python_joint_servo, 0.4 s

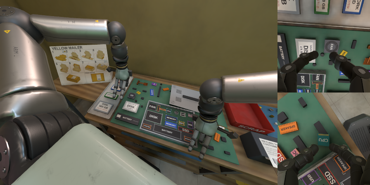R joints 124 12 -129 119 -70 25 22, 407 -170 57, -12 -37 -92, -95 31 0, 19, tips 0 -19 145, 23 99 132, 0 18 147, -23 99 132. L joints 136 58 -128 120 -81 20 -23, 447 332 134, 0 0 -100, 98 20 0, 21, tips 0 20 145, 23 -102 130, 0 -18 146, -23 -102 130. Torso joints 626. Base. Head 30 48. Camera 122 42 551, 58 34 -74, 50 -86 0
right.servo_j([2.156, 0.204, -2.249, 2.072, -1.222, 0.436, 0.379])
right.gripper.move(0.019)
right.move_thumb(0.000, -0.019, 0.145)
right.move_index(0.023, 0.099, 0.132)
right.move_middle(0.000, 0.018, 0.147)
right.move_ring(-0.023, 0.099, 0.132)
left.servo_j([2.368, 1.014, -2.242, 2.090, -1.407, 0.356, -0.397])
left.gripper.move(0.021)
left.move_thumb(0.000, 0.020, 0.145)
left.move_index(0.023, -0.102, 0.130)
left.move_middle(0.000, -0.018, 0.146)
left.move_ring(-0.023, -0.102, 0.130)
torso.move(0.626)
base.move(0.000, 0.000, 0.000)
head.move(0.528, 0.833)

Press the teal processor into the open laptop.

right.servo_j([2.127, 0.341, -2.273, 2.009, -1.172, 0.518, 0.285])
right.gripper.move(0.020)
right.move_index(0.023, 0.103, 0.129)
right.move_ring(-0.023, 0.103, 0.129)
left.gripper.move(0.020)
left.move_index(0.023, -0.104, 0.129)
left.move_middle(0.000, -0.018, 0.147)
left.move_ring(-0.023, -0.104, 0.129)
